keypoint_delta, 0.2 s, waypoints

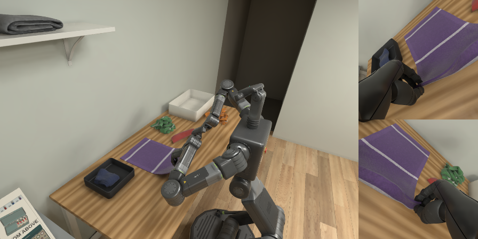R 172 899 1225, 8 100 -4, -87 9 49, 0, tips 16 50 121, 22 59 127, 5 47 122, -13 49 122, -28 51 109. L 46 898 997, 8 100 -4, 87 -9 -48, 0, tips 17 -45 122, 21 -61 126, 3 -58 125, -13 -53 121, -28 -55 109. Base. Camera 1052, 2 50 86, 100 -5 0

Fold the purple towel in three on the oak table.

R502504499534489481535496480t505530480i497471487m500497498r500500500l500500500 L501503498540488479534497483t504465478i499527488m502511495r500500500l500500500 B500500500
